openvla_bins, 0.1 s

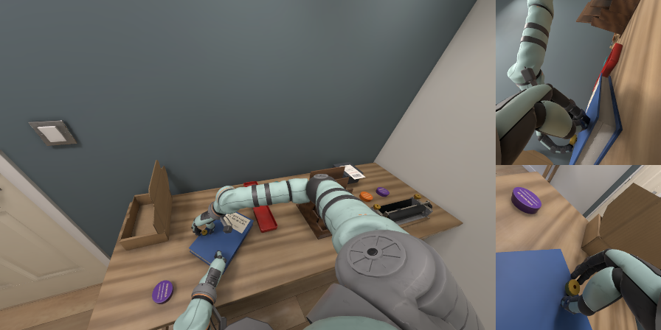R -165 258 635, -5 79 61, -100 -2 -5, 29, tips 12 18 104, 20 59 105, 5 60 105. L -102 322 566, -17 15 97, -42 88 -21, 0, tips 10 -38 103, 18 -41 105, 3 -42 106. Base. Camera 645, 5 -79 -61

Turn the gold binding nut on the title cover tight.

128 128 128 129 108 111 89 128 128 128 128 128 128 128 128 128 128 128 128 128 128 128 0 128 128 128 128 128 128 128 128 128 128 128 128
